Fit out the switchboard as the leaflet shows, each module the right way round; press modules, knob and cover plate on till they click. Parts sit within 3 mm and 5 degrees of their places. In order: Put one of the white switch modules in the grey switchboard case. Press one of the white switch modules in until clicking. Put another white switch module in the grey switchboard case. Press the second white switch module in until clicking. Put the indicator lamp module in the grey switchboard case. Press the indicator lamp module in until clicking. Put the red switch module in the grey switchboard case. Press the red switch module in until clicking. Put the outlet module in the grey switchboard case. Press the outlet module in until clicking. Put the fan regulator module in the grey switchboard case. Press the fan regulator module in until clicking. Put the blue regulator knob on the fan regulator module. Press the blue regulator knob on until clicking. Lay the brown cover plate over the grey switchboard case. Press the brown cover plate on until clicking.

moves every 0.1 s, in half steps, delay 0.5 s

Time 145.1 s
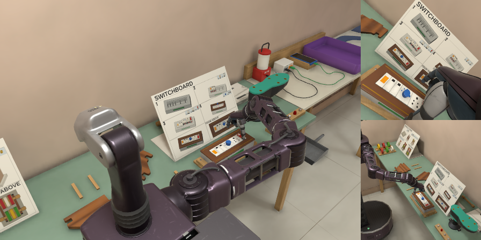C537 R548695487500600500445500583052t513495604i513584605m505537562r492533556l482533549e567642404

hold
hold
hold
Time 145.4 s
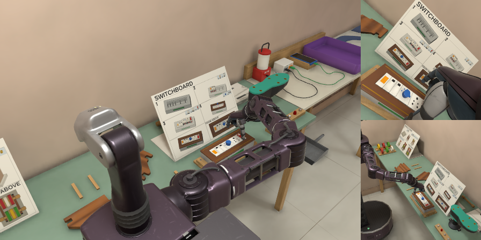C537 R548695487500600500445500583052t513495604i513584605m505537562r492533556l482533549e567642404

done
